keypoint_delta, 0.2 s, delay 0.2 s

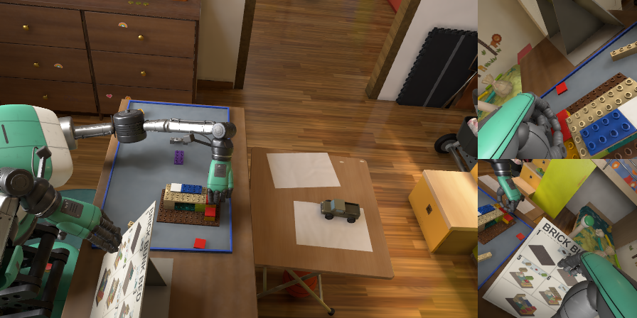R -240 789 504, 0 100 0, 100 0 3, 96, tips 15 -12 123, 21 106 124, 4 106 125, -13 107 122, -28 104 102. L 30 982 789, -2 100 1, -1 -1 100, 0, tips 17 -37 107, 19 -51 108, 6 -44 74, -10 -40 66, -22 -39 60. Base. Camera 1821, 8 71 70, 99 -11 0

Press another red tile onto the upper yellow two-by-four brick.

R500500500 L499506501504501498503500498t501494497i501505497m500500500r500500499l501500499 B500500500
